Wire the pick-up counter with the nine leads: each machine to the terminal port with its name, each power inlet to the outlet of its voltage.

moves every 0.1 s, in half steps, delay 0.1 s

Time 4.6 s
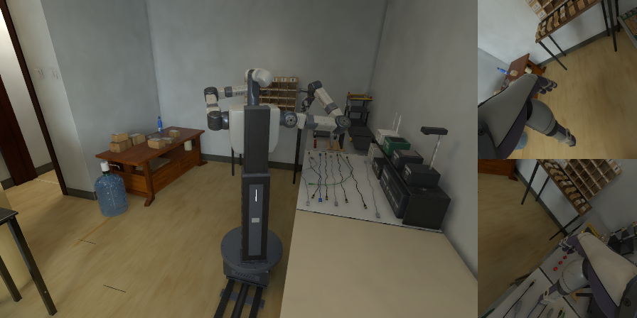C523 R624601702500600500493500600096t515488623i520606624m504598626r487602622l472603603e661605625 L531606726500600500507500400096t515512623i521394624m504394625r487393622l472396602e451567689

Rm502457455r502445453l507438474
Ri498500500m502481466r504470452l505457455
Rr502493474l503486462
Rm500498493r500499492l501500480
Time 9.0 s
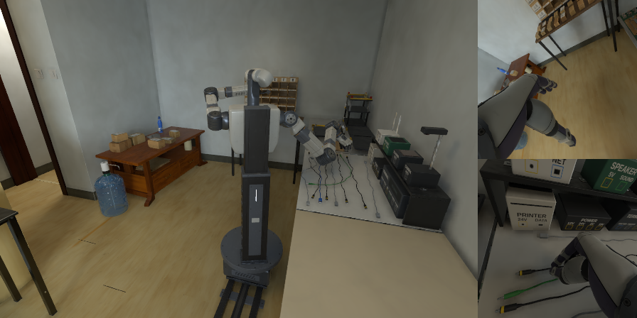C523 R703667670528593524564500423000t515539625i517551625m506544574r490540566l479539559e638653609 L531606726500600500507500400096t515512623i521394624m504394625r487393622l472396602e451567689

R540518486503538493500l500500497
R541512483503540493500m500500497r500500497
R542508485503540495500m500500497r500501498l500501498
R542504485501540496500r500501498
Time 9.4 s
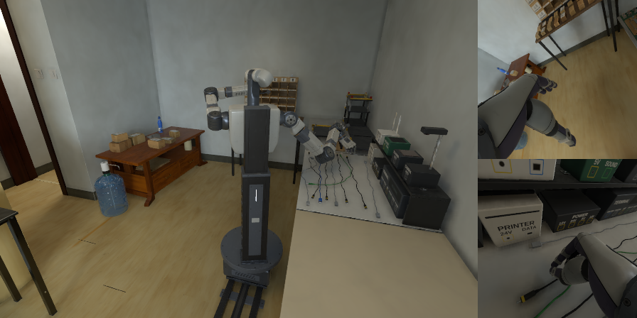C523 R710670667536592518543500410000t515539624i517551625m506544570r490540563l479539556e639653614 L531606726500600500507500400096t515512623i521394624m504394625r487393622l472396602e451567689

R542504485501540494500
R540504486501540494500t501504499l500500499
R540504486501538494500i501496499r499500499
R540504486501538494500
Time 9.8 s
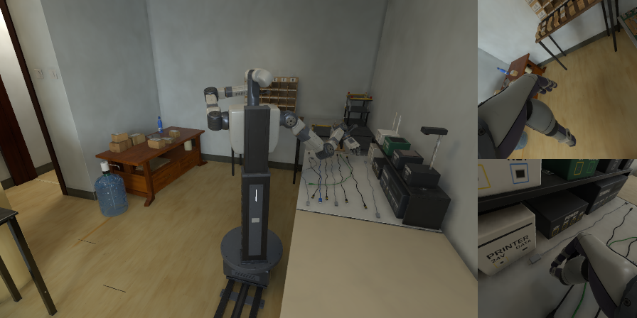C523 R719671664543590507516500401000t515539624i517551625m506544569r490541561l479540555e642649624 L531606726500600500507500400096t515512623i521394624m504394625r487393622l472396602e451567689

R542504485501540494500
R542506487501540494500
R542506487499538494500
R538504488499534494500
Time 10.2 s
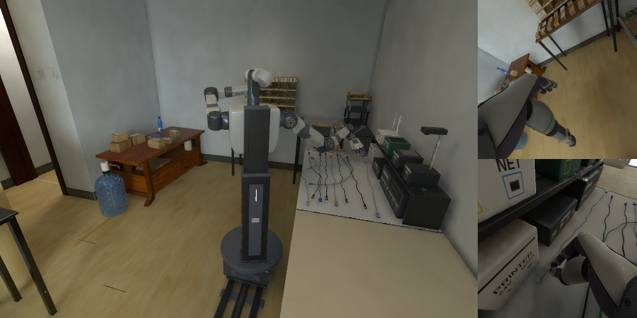C523 R729672660547588493485500401000t515539624i517551625m506544569r490541561l478540555e646640638 L531606726500600500507500400096t515512623i521394624m504394625r487393622l472396602e451567689

R531502490499528496500
R519502492500518498500t500503499i500497499
hold
hold
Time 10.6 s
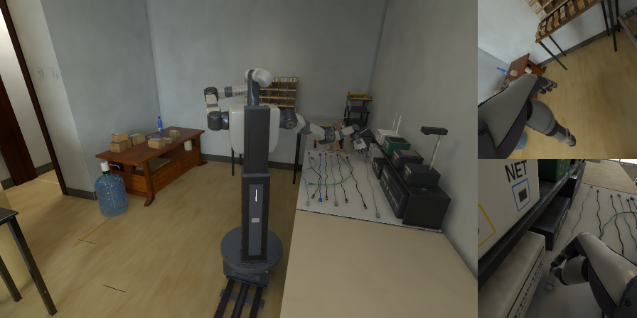C523 R734672658547587486471500404000t515539624i517551625m506544569r490541561l478540555e649632645 L531606726500600500507500400096t515512623i521394624m504394625r487393622l472396602e451567689

hold
R506508499
R511518496500500498500
R515526495
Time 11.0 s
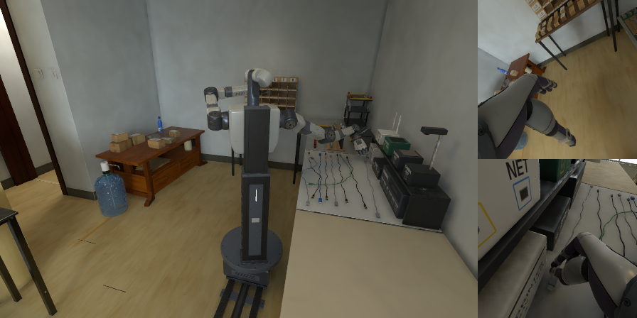C523 R735674657548587486471500404000t515539624i517551625m506544569r490541561l478540555e649630646 L531606726500600500507500400096t515512623i521394624m504394625r487393622l472396602e451567689

R515530495
R512530498
R504526499
R498520502
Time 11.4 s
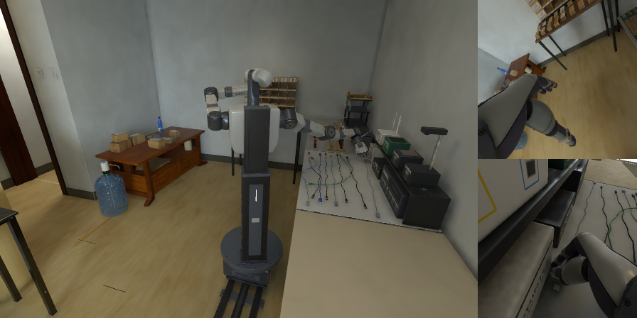C523 R737679657548586486471500404000t515539624i517551625m506544569r490541561l478540555e649626650 L531606726500600500507500400096t515512623i521394624m504394625r487393622l472396602e451567689

R495514503
R487508505
R477504507
R471500508
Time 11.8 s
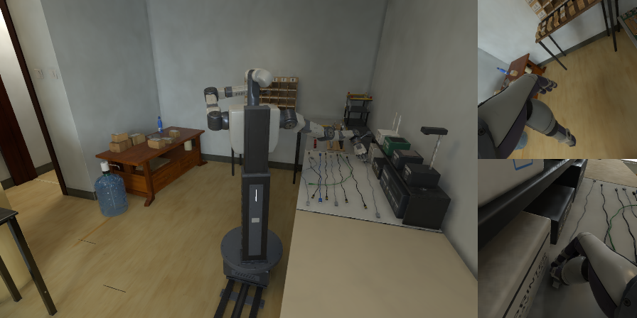C523 R734682658548586486471500404000t515539624i517551625m506544569r490541561l478540555e648630648 L531606726500600500507500400096t515512623i521394624m504394625r487393622l472396602e451567689

R469500508
R469500508
R471498508
R477488507e496516482
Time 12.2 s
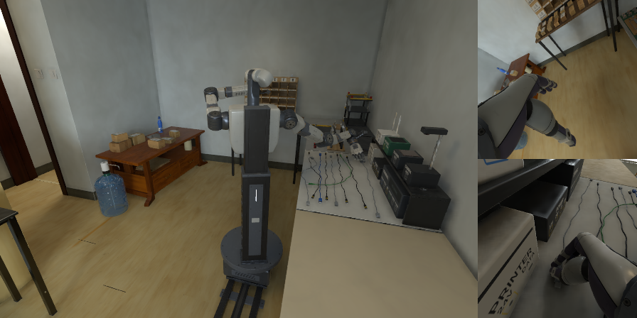C523 R729682659548586486472500404000t515539624i517551625m506544569r490541561l478540555e646637645 L531606726500600500507500400096t515512623i521394624m504394625r487393622l472396602e451567689

R486476503
R494468501
R500472500
R502482500
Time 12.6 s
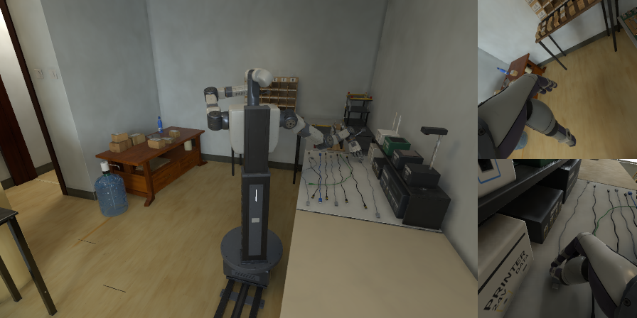C523 R726677660548586486472500404000t515539624i517551625m506544569r490541561l478540555e645639641 L531606726500600500507500400096t515512623i521394624m504394625r487393622l472396602e451567689

hold
R500500500
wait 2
R498494500498494500500t500501499i500499500
R496490499498486498500t500494499i499508501m500500502r500500502l501500502
